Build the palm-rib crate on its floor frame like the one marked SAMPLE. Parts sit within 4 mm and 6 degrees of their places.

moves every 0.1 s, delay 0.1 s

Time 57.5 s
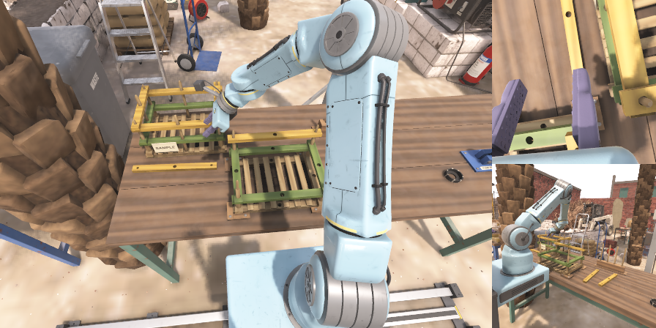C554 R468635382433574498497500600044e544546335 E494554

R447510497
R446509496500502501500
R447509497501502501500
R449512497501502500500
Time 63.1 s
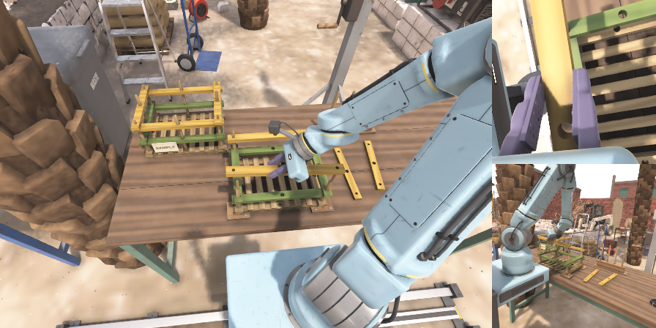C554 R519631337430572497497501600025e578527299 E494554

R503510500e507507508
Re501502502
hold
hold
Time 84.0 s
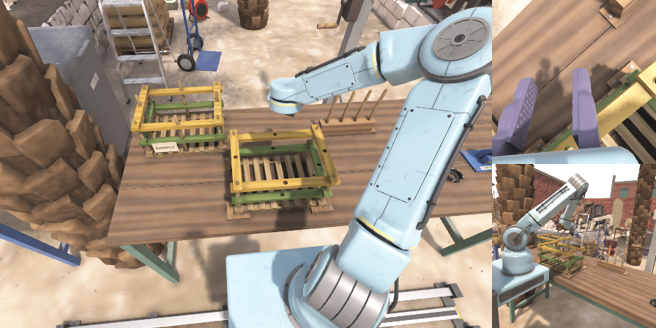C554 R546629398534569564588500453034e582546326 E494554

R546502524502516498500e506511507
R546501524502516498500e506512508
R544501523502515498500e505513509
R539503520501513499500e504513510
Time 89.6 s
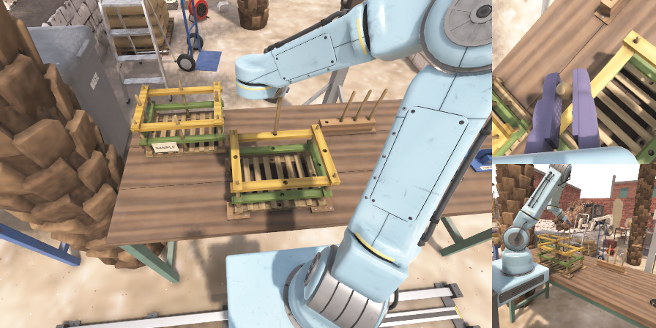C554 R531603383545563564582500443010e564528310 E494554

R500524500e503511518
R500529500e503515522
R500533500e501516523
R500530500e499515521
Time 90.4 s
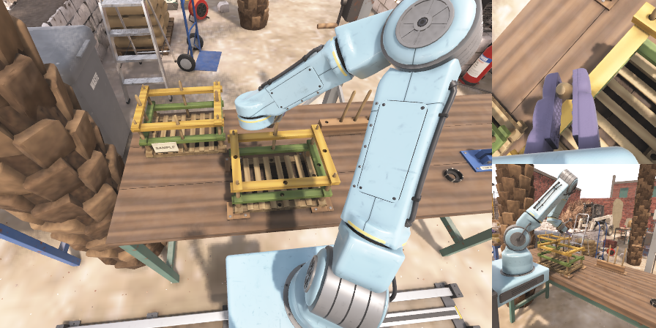C554 R531624383545563564582500443010e563539326 E494554

R500531500e499521522
R500527500
R500521500
R499515500
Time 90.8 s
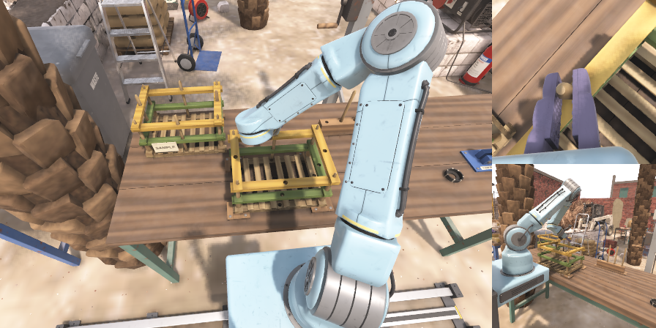C554 R531639383545563564582499443010e562548335 E494554

R500512500
R500507500
hold
hold
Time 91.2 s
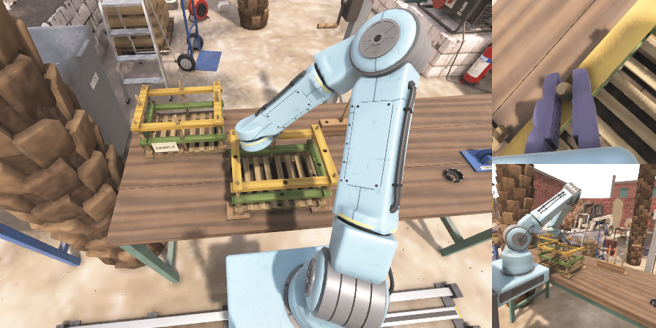C554 R531644383545563564582500443010e561551338 E494554

hold
R501500499500500501523
R502500499
R502499499
R501495499
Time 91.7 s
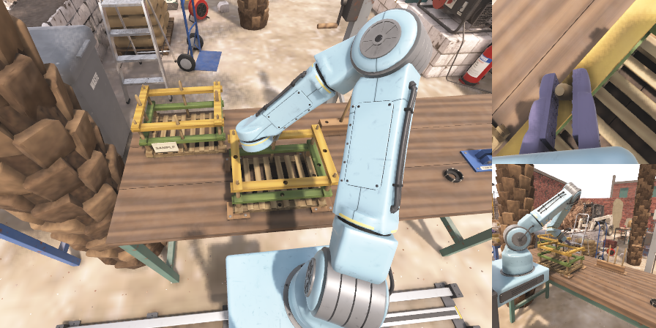C554 R531644383544563564582500443018e561551338 E494554

R501485499
R502475500500499500500e508483484
R509467505500496500500e517478475
R520465510500493500500e526476467
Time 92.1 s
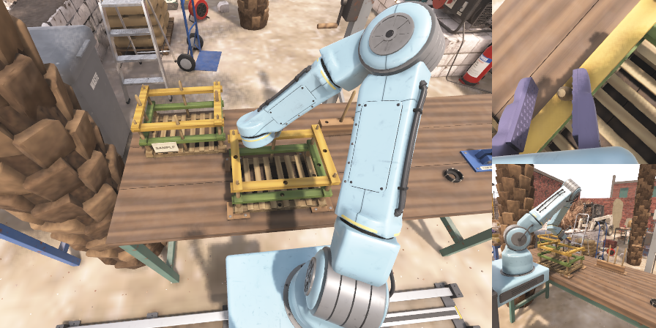C554 R532638383544563564582500443034e563547334 E494554

R534477516500488500500e538484468
R543492521499483500500e548496473
R548500524499482500500e552505475
R548501524500482500500e551509476
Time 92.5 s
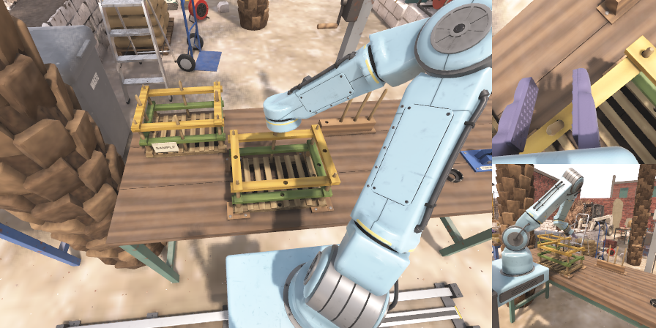C554 R545628389532563570591500458034e578540320 E494554

R548502524500481500500e549513476
R548502524500481500500e546515476
R549501523500481500500e541516478
R547501522500482500500e531514482
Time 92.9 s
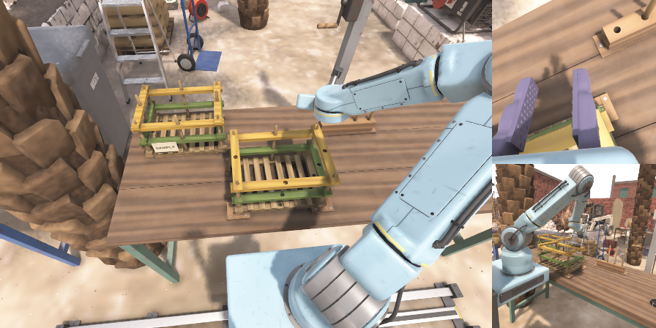C554 R567628399512564576599499485034e599545310 E494554

R545502521499483500500e523513488
R542501521499483501500e514510495
R538500519500485501500
R534500517501486500500
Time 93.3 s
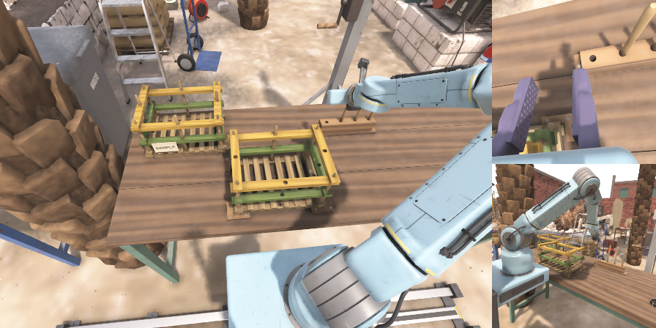C554 R587629408492565576599499511034e609550304 E494554

R532500516501487500500
R533501516500487500500
R533504516500487500500
R526507512499489500500
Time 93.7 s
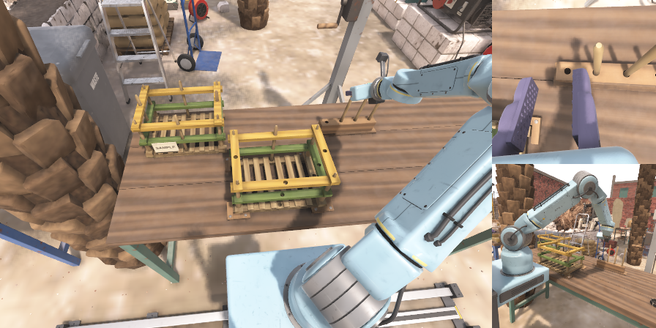C554 R603629415477564573595499531034e604550311 E494554

R519508507499493500500
R509505504500496500500
hold
hold
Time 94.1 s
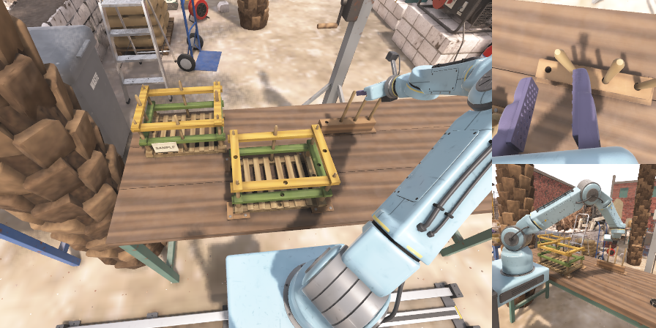C554 R611632418468565569591500542034e606557316 E494554

hold
hold
hold
R496507507
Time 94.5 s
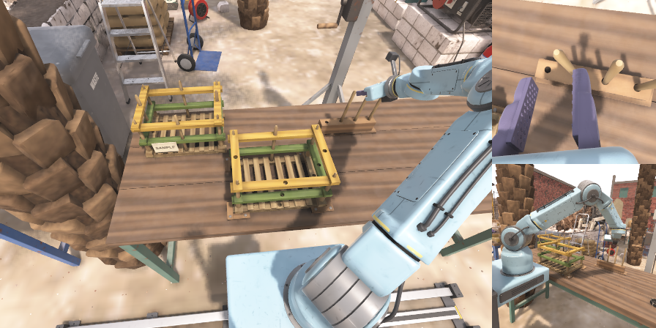C554 R611632418468565569591499542034e606557316 E494554

R492516513
R489521517
R490521516
R490517511
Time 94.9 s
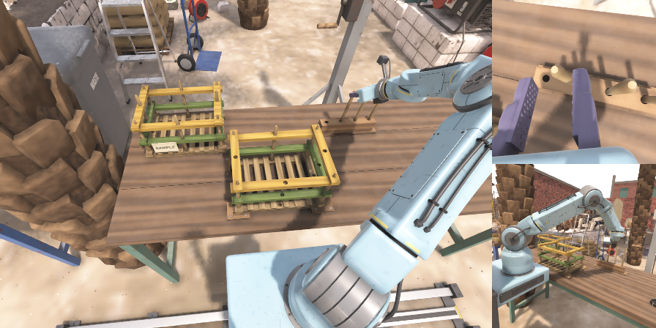C554 R608639424468565569591499542034e606561321 E494554

R491512505500500500466
R494506501
hold
hold
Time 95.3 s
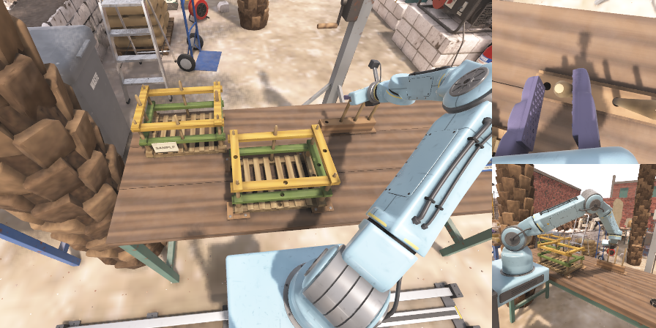C554 R605644426468565569591500542021e606565324 E494554

R500499499
hold
hold
hold
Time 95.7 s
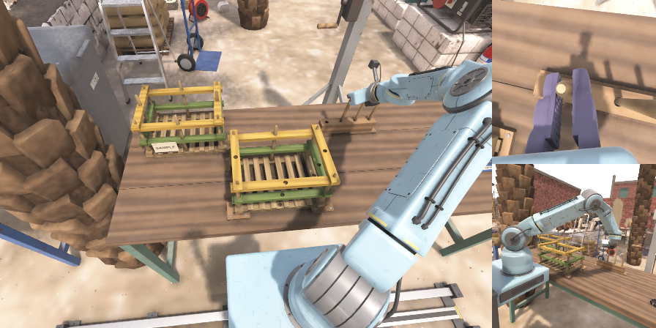C554 R604644426467564569591500542010e606565324 E494554

hold
R501488500
R501475500
R501461500
R498453499
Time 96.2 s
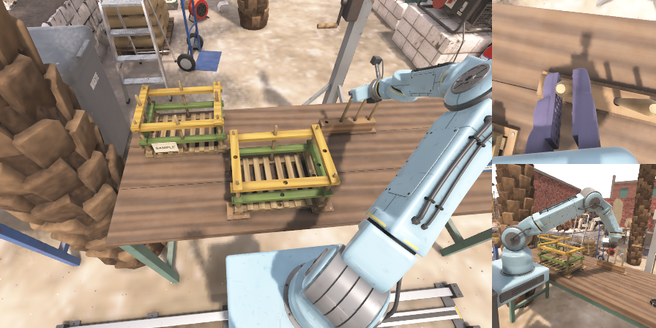C554 R605638426467564569591500542010e604562323 E494554

R489452493500497499500
R477457486500494500500
R468466480500491500500
R461473475500489500500
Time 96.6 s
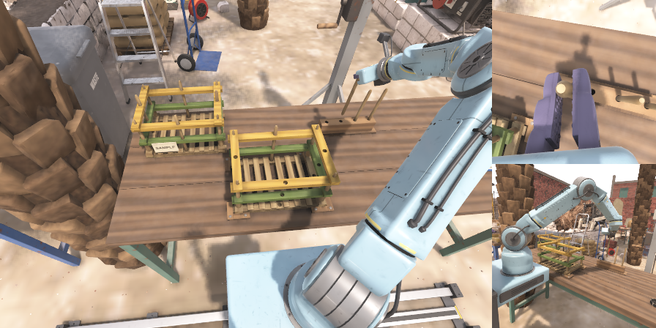C554 R600619423465565568589499546010e596549318 E494554

R458478474500489500500e489477478
R456478473500488500500
R457478473500488500500
R457478473500488501500
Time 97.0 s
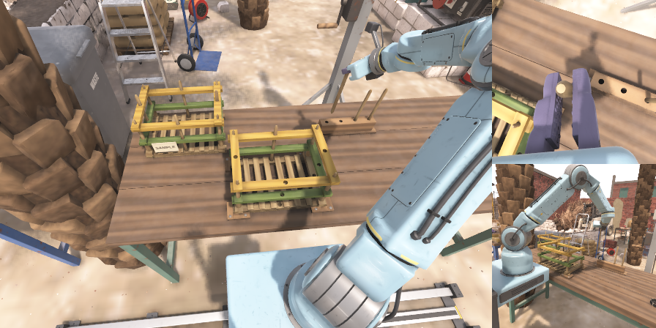C554 R584609414456564563581499558010e590538309 E494554

R457478473500488501500
R457479472500488500500
R456481472500488500500
R455482472500488500500
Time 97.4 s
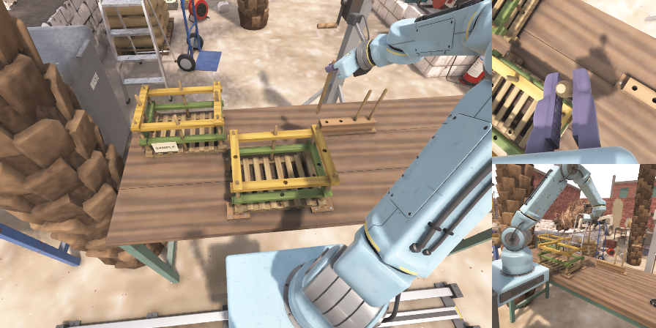C554 R563598401445564553568499573010e581529301 E494554

R456483472500488500500e483486483
R456484472500487500500e484488484
R456486471499487501500e482489485
R454487470499487501500e480490485
